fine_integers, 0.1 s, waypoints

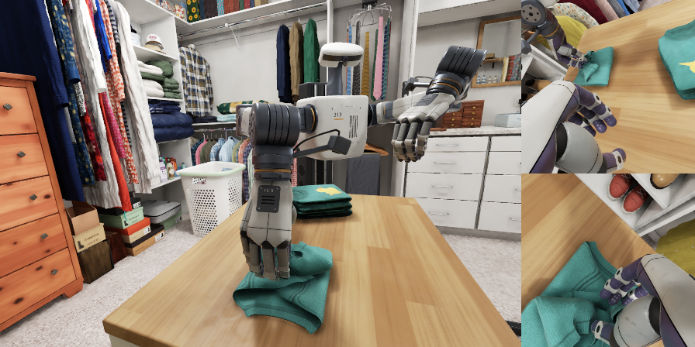R 642 -548 53, -29 23 -93, 74 -57 -37, 27, tips 15 28 124, 21 71 127, 6 70 126, -14 75 124, -31 76 112. L 574 -183 185, 0 0 -100, 3 100 0, 28, tips 15 -26 124, 21 -69 126, 4 -69 125, -12 -68 121, -28 -71 109. Base. Camera 964 -697 282, -92 33 -22, 35 94 -5
64165,-54807,5256,-25027,-12335,2317,2721,1503,2791,12418,2061,7058,12720,560,6966,12642,-1429,7464,12376,-3064,7619,11235,57441,-18261,18451,-432,-31404,-36,2809,1538,-2554,12425,2082,-6858,12554,387,-6870,12529,-1243,-6850,12140,-2759,-7074,10919,0,0,0

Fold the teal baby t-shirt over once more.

64193,-55007,5532,-25192,-12239,2301,6364,1554,441,12375,2122,8502,12524,357,8455,12492,-1263,8509,12229,-2909,8616,11026,57453,-18265,18442,-433,-31403,-35,2809,1530,-2560,12427,2105,-7006,12464,384,-6866,12532,-1241,-6856,12137,-2755,-7042,10877,0,0,2
